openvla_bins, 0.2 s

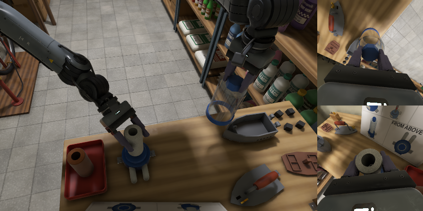R -67 110 608, 61 78 13, -66 59 -47, 59. L 221 -68 556, -4 61 80, -63 -63 45, 46. Base. Camera 710, 4 -61 -79

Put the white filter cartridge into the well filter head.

128 135 138 128 128 128 133 128 128 128 128 128 128 99 128 128 128
